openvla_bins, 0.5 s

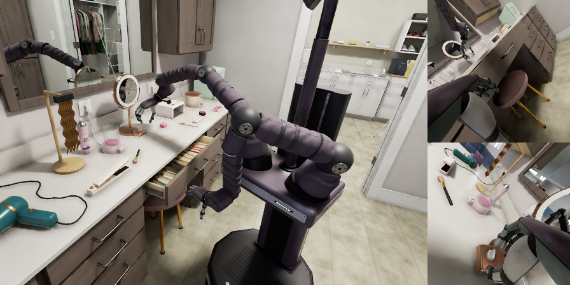R -427 -136 1484, -29 85 43, -78 5 -62, 42, tips 15 14 140, 21 70 140, 4 70 140, -12 71 136, -27 74 121. L -83 310 1167, -36 69 63, 36 72 -59, 114, tips 15 24 137, 21 -109 141, 4 -109 140, -13 -110 136, -28 -111 118. Camera 1474, 8 -90 -44

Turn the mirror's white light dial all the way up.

111 135 130 129 126 128 93 128 128 128 128 128 128 128 128 128 128 128 128 128 128 128 88 122 142 128 128 128 255 128 128 128 128 128 128 128 128 128 128 128 128 128 128 128
